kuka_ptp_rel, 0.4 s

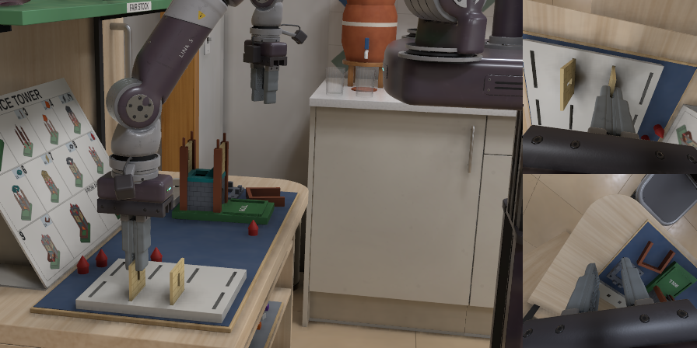R joints 8 13 51 86 0 29 -57, 421 -236 208, 1 0 -100, -76 65 -1, 32. L joints 34 67 20 59 0 35 -123, 470 462 73, 0 0 -100, 100 1 0, 3. Torso joints 897. Base. Camera 112 1452 467, 18 -95 -25, -98 -19 2

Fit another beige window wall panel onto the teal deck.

R: PTP_REL {A1 0.00, A2 0.10, A3 -0.04, A4 -0.10, A5 0.00, A6 0.06, A7 0.01}
L: PTP_REL {A1 -3.11, A2 -7.26, A3 2.59, A4 6.50, A5 0.03, A6 -1.87, A7 9.99}
L: GRIP(0.3)
